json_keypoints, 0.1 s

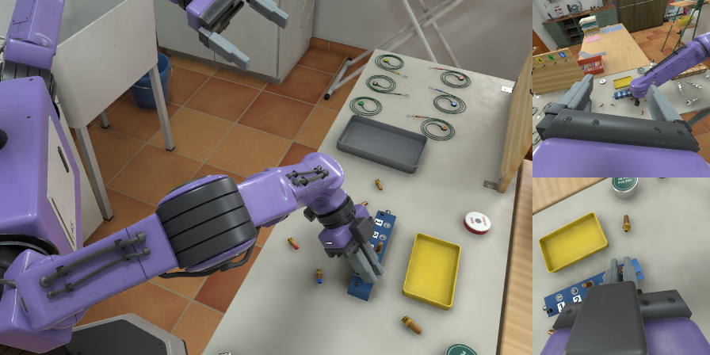R 623 -213 49, 37 -56 -74, -83 -56 0, 12. L 494 62 392, 61 -73 -32, -79 -52 -32, 94. Camera 291 -604 786, 21 66 -72, 96 -29 1
{"right": {"points": [578.9, -146.3, 137.6, 636.6, -204.5, 48.5, 610.3, -222.0, 48.5]}, "left": {"points": [420.5, 148.6, 430.4, 448.6, 31.7, 374.0, 538.7, 91.5, 410.2]}}

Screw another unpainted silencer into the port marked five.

{"right": {"points": [590.7, -141.5, 137.4, 632.3, -211.1, 48.4, 613.9, -219.2, 48.4]}, "left": {"points": [419.9, 147.9, 430.7, 448.2, 31.0, 374.2, 538.2, 90.9, 410.4]}}
